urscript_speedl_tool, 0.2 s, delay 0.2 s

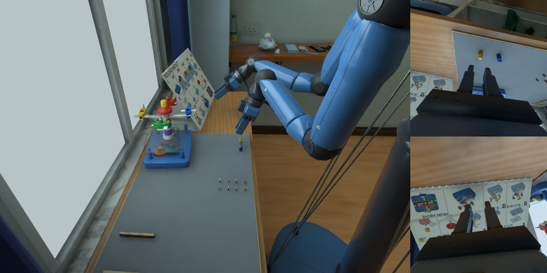R 39 534 1173, -75 66 2, -3 0 -100, 30. L 116 552 878, -38 93 3, -9 0 -100, 24. Base. Camera 1502, -2 55 83, 100 4 0

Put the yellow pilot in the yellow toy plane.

speedl(in_tool([0.000, 0.000, 0.000, 0.00, 0.00, 0.00]), a=5) # right
rq_move(175) # right
speedl(in_tool([0.018, -0.001, 0.047, 0.00, 0.00, 0.00]), a=5) # left
rq_move(190) # left
set_base([0.000, 0.000, 0.00])
